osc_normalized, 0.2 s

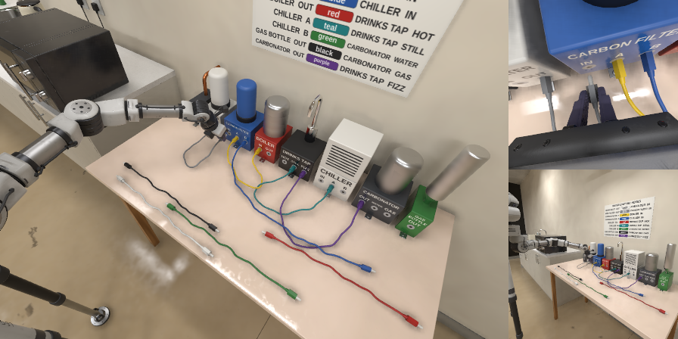R 988 -76 60, 44 -1 -90, 0 -100 1, 18. Base. Camera 372 -656 829, 54 35 -76, 57 -82 3

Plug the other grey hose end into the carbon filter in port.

[0.005, 0.000, -0.001, 0.000, 0.000, 0.000, 1.00, 0.000, 0.000, 0.000]
